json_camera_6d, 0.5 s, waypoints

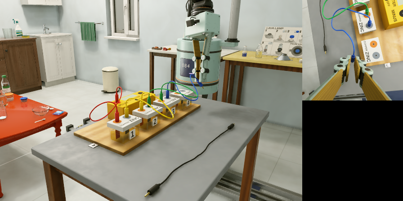R 200 -96 1023, -1 100 6, -55 -5 83, 11. Camera 388, 0 -95 -32
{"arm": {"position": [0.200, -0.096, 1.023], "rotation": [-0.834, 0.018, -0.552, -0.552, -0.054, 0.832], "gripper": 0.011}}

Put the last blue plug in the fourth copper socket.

{"arm": {"position": [0.142, -0.105, 1.041], "rotation": [-0.649, -0.282, -0.707, -0.713, -0.100, 0.694], "gripper": 0.000}}
